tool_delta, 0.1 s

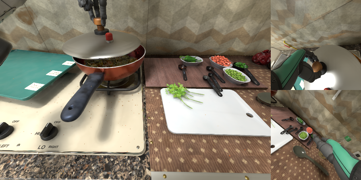R 545 147 219, -1 98 18, -9 -18 98, 0, tips 64 96 80, 23 81 104, 5 84 111, -13 78 106, -32 69 91. L -121 70 447, -1 100 0, 61 1 -79, 32, tips 15 -23 124, 24 -70 125, 5 -70 125, -10 -43 56, -22 -42 51. Base. Head 0 24. Camera 302, 0 65 76, 100 0 0

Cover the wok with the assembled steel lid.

R500500500t500500500i500500500m500500500r500499500l500500500 L514512505500500500485t502474492i498513497m500513495r500500500l500500500 B500500500
